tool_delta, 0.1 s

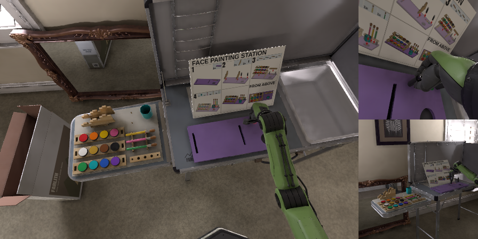R 319 836 378, 0 100 0, 20 0 98, 5, tips 10 32 124, 19 59 124, 6 45 69, -10 42 61. Base. Camera 1691, -2 91 41, 100 2 0

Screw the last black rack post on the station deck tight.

R500500500500500500495t509517494i500486494m500500500r500500500
